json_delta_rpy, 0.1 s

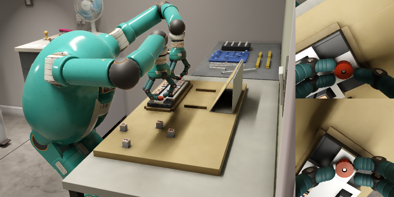R 396 -38 67, -1 2 -100, -79 -61 0, 23, tips 0 -21 130, 12 19 131, -12 19 131. L 398 231 68, 1 0 -100, 52 85 0, 23, tips 0 20 129, 12 -19 131, -12 -19 131. Base. Camera 806 -1202 539, -34 87 -36, 94 35 -6

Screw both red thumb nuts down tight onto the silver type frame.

{"right": {"position": {"x": -0.1, "y": 0.8, "z": -1.5}, "rotation": {"roll": 0.2, "pitch": -0.2, "yaw": 11.8}}, "left": {"position": {"x": -0.3, "y": -0.4, "z": -0.9}, "rotation": {"roll": -0.3, "pitch": -0.1, "yaw": 11.6}}}
